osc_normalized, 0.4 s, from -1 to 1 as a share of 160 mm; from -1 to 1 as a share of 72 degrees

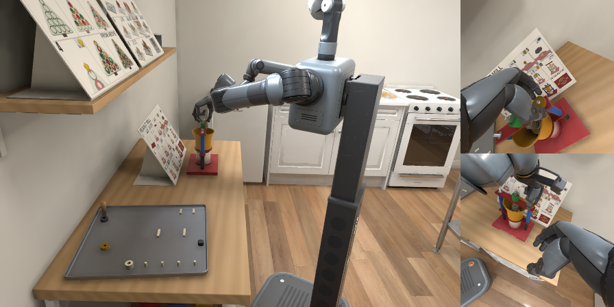R 514 -255 273, -32 13 -94, 83 51 -21, 40, tips 17 18 124, 26 75 125, 6 75 124, -15 75 121. L 637 -73 227, 0 1 -100, -88 -48 -1, 30, tips 17 -23 124, 26 -69 124, 6 -69 124, -13 -41 65. Base. Camera -258 1271 739, 44 -81 -40, -87 -49 3

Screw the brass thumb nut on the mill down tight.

[0.000, 0.000, 0.000, 0.000, 0.000, 0.000, 0.17, 0.000, 0.000, 0.000, 0.000, 0.000, 0.000, 0.000, 0.000, 0.000, 0.000, 0.000, 0.000, -0.003, -0.009, 0.006, -0.010, 0.006, -0.033, 0.49, 0.000, 0.000, 0.000, 0.001, 0.025, 0.000, 0.000, 0.039, 0.000, 0.001, -0.003, 0.008, 0.000, 0.000, 0.000]
